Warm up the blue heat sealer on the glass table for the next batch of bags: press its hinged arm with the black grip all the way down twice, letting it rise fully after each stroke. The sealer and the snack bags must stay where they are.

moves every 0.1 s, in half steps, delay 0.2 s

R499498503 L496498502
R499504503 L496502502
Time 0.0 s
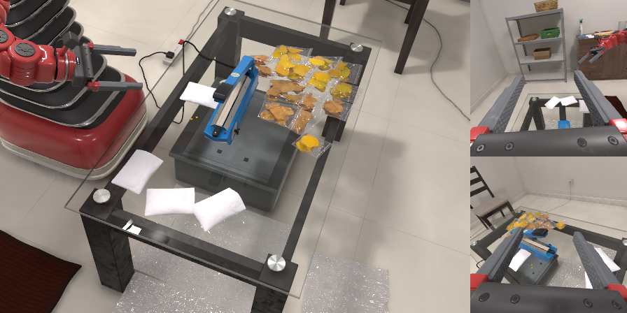C550 R457693471589529534525529408080e374664491 L528649568478507403402504522080e502620651

R499516503e501518497 L498516501e500526500
R498534501e501536497 L499534503e500544500
R498552501e499552498 L499552503e500562500
R498562501e498558496 L499562503e500570500
R498562501e498560496 L498562501e499572498
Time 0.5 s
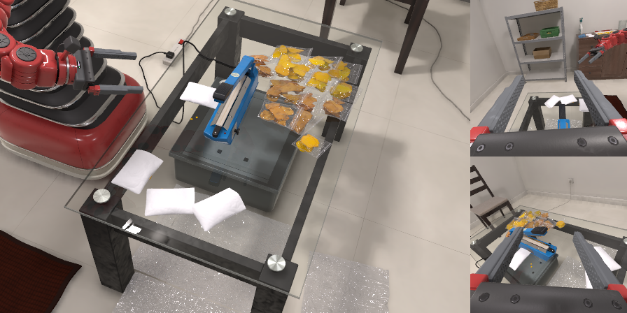C550 R457699471589529534525530408080e374669491 L528654568478507403402504522080e502626651

R498558501e499558498 L496556502e499566498
R498544501e503552501 L496544502e501552497
R498528501e503538501 L496528502e502534499
Re503520501
hold
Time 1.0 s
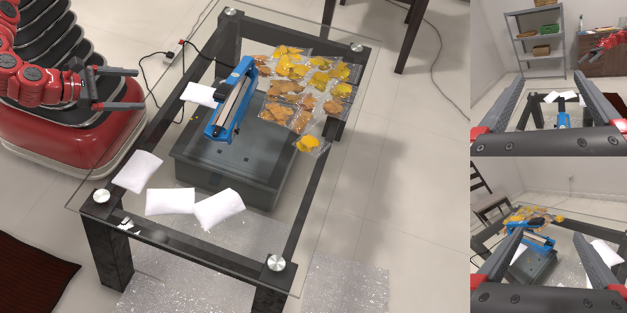C550 R457710470589529534525530408080e374681491 L528666568478507403402504522080e502637651

hold
hold
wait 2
R513504516498504501460
R530508527495508503460
R546508535494512506460
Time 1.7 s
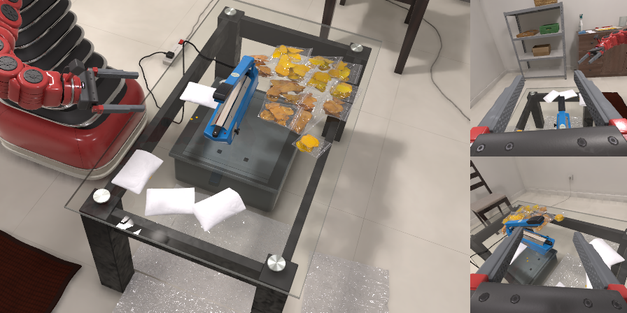C550 R457711471589529534525529408080e375682492 L528666568478507403402504522080e502638651

R552510538495514507460
R554514541495516507460
R562518548493518508462e610494600
R575522560492522511500e612492617
R588526571490524512500e609492632
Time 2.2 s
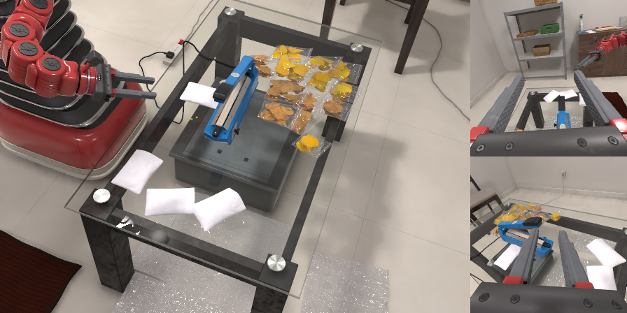C550 R467713478591534524516526405017e397685511 L528666568478507403402504522080e502638651

R594530579490526515500e596504646
R595532581488528516500e578516651
R597528580486530516500e561524651
R599528579486534516500e545530648
R598528577483536516500e533534641
